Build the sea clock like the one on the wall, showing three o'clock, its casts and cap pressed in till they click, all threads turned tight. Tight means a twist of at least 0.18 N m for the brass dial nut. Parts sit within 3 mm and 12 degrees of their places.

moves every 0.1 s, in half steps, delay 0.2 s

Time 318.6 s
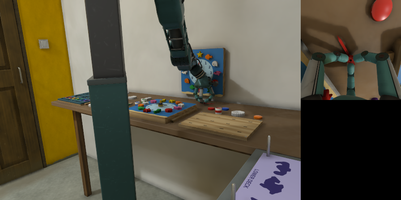C513 R570576557500600500401500490016t500484636i513508636m485509636e533506494

R475416469
R460418451
R447438433
R438466420
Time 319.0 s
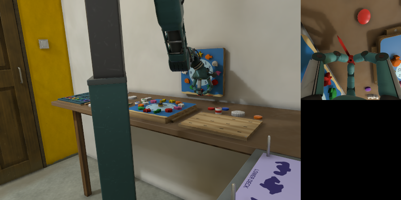C513 R566562552500600500401500489016t500484636i513508636m485509636e530511488

R431488415
R423500417
R420502425498498500500
R431502446498492500500
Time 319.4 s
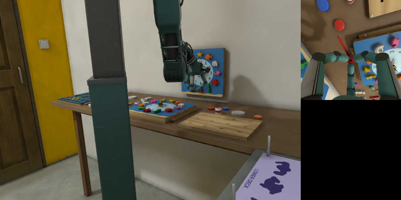C513 R553556536500600501401500489016t500484636i513508636m485509636e523521475

R444502466498486502500
R457500482498476502500
R466500491498466500500
R469502495500460500500
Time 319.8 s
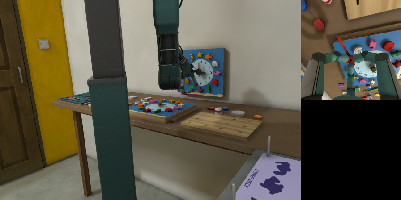C513 R539556526500600500402500482016t500484636i513508636m485509636e517526464

R469500495500460500500
R467500495500462502500
R467500499500462502500
R466500501500462500500
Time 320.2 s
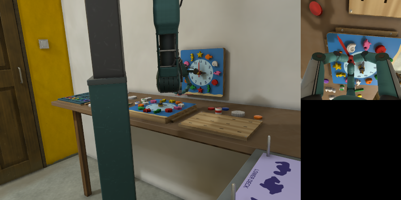C513 R532556524500600500410500456016t500484636i513508636m485509636e515528458

R466500505500462500500
R464500505500462502500
R464500505500462502500
R464500505500462500500
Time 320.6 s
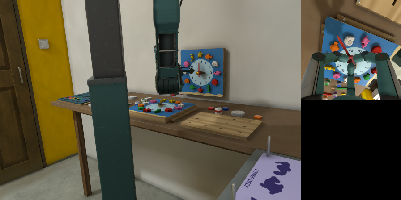C513 R525556525500600500426500433016t500484636i513508636m485509636e514529455

R466500505500462500500
R466500505500462500500
R467500507502462502500
R469502507500460502500i494496496m506495495
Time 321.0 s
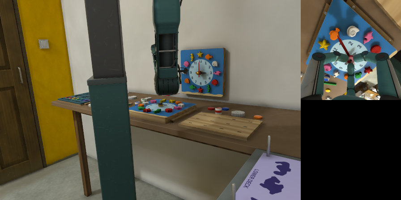C513 R518556526500600500447500415016t500484636i513508636m485509636e513529453

R472502504500462502500i494496496m506495495
R472504504500464500500i494496496m506495495
R474506504500468500500i494496496m506495495
R480514503500480500500i494496496m506495495
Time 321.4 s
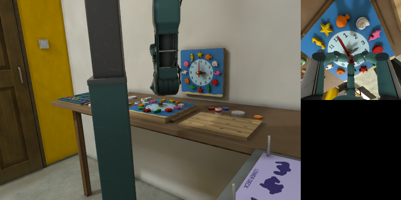C513 R512556527500600500472500404016t500484636i513508636m485509636e512529452

R486520502i494496496m506495495
R494518501i494496496m506495495
R498510500i494496496m506495496
Ri494496496m506495496
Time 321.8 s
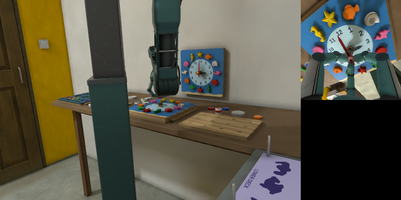C513 R508559528500600500484500401016t500484636i513508636m485509636e512529451

Ri494496496m506495495
Ri494496496m506495495
Ri494496496m506495495
Ri494496496m506495495
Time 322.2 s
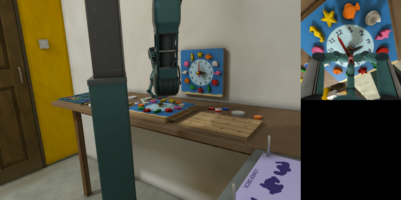C513 R508560528500600500484500401016t500484636i513508636m485509636e512529451

R502504502i494496496m506494495
R505510503i494496496m506494496
R504514501i494496496m506494496
R502512500i494496496m506494495
R500508500i494495496m506494495
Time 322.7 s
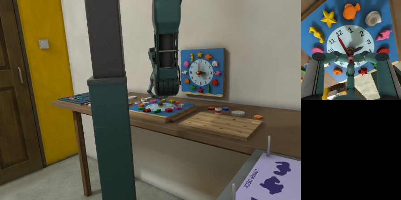C513 R508561528500600500484500401016t500484636i513508636m485509636e512529450

Ri494496496m506494495
Ri494495496m506494495
Ri494495496m506494495
Ri494495496m506494495
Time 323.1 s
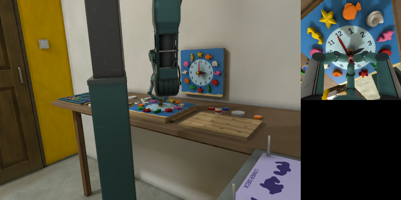C513 R508563528500600500484500401016t500484636i513508636m485509636e512530450

R500508500i494495495m506494495
R500514500500498500500i494495495m506494495
R500512500500492500500i494495495m506494495
R500504500502486500500i494495495m506494495
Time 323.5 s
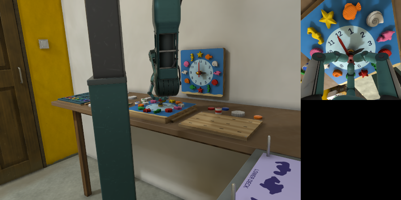C513 R508563528500600500484500401016t500484636i513508637m485509636e512530450

Ri494495495m506494495
R500500500500496500500i494495495m506494495
Ri494495496m506494495
Ri494495496m506494495
